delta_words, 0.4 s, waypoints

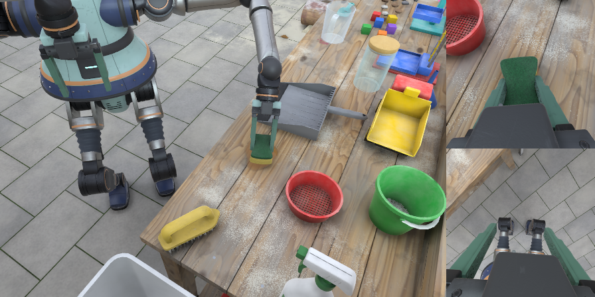R -302 432 559, 0 100 0, -97 0 -25, 80. L 122 690 614, -8 77 -64, -99 -1 11, 45. Camera 731, 1 75 66, 100 -1 0

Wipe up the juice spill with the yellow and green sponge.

R right 0 L right 4 down 23 away 2 tipaway 0 close 2
